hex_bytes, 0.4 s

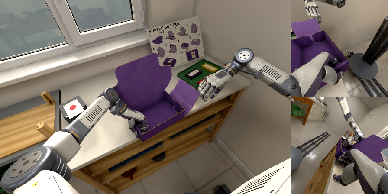R 271 505 454, -25 96 -12, -87 -28 -42, 39, tips 15 20 125, 21 74 126, 4 74 125, -12 75 121, -27 77 109. L -80 564 300, 6 85 -52, -95 -12 -30, 3, tips 17 -39 123, 19 -58 125, 4 -57 123, -12 -55 119, -27 -56 109. Base. Camera 1440, -7 72 69, 100 9 0

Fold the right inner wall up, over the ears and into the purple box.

6DEBA96C19AD8047F696F800800800800800800800800800800800800800800800800800800800800800FFF7F47FA7FE7FD80C7F48008008007FC80580D800800800800800800
